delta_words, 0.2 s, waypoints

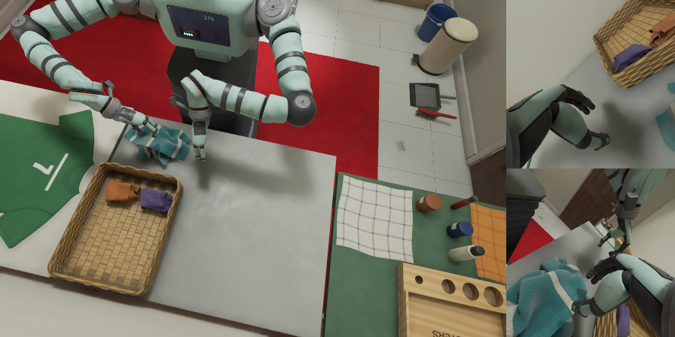R -297 777 484, 13 99 -3, 96 -13 -25, 42, tips 13 12 105, 17 67 105, 3 66 105. L -117 775 422, 1 100 -1, -11 1 99, 46, tips 13 -10 104, 18 -68 105, 4 -69 106. Base. Camera 883, 6 91 42, 100 -6 0

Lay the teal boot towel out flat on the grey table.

R right 4 tipaway 0 close 1t500500500i500500500m500500500 L right 4 down 1 tipaway 0 open 1t500501500i500501500m500500500 B488428501
